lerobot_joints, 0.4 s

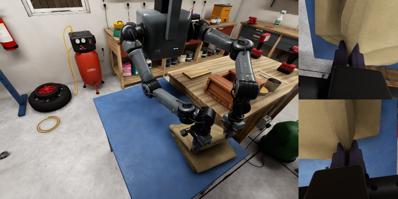R joints 41 -10 -6 64 -28 -100 -53, 639 -80 111, 12 0 -99, 99 3 12, 10. L joints 89 12 -109 57 -69 5 49, 634 127 112, 12 0 -99, -99 -3 -12, 9. Torso joints 439. Base. Camera 882 -456 747, -69 30 -66, 36 93 4
{"right_j1.pos": 41.0, "right_j2.pos": -10.3, "right_j3.pos": -6.4, "right_j4.pos": 63.8, "right_j5.pos": -28.1, "right_j6.pos": -100.3, "right_j7.pos": -53.1, "right_grip.pos": 11, "left_j1.pos": 89.5, "left_j2.pos": 12.3, "left_j3.pos": -108.7, "left_j4.pos": 57.3, "left_j5.pos": -69.1, "left_j6.pos": 4.8, "left_j7.pos": 48.6, "left_grip.pos": 9, "t1.pos": 439.2, "forward.pos": 0.0, "left.pos": 0.0, "turn_left.pos": 0.0}

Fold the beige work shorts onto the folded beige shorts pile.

{"right_j1.pos": 44.6, "right_j2.pos": -9.5, "right_j3.pos": -7.3, "right_j4.pos": 55.7, "right_j5.pos": -26.8, "right_j6.pos": -95.6, "right_j7.pos": -53.6, "right_grip.pos": 6, "left_j1.pos": 87.6, "left_j2.pos": 7.3, "left_j3.pos": -111.0, "left_j4.pos": 46.5, "left_j5.pos": -68.2, "left_j6.pos": 8.5, "left_j7.pos": 44.0, "left_grip.pos": 5, "t1.pos": 439.3, "forward.pos": -0.3, "left.pos": -0.1, "turn_left.pos": 0.0}
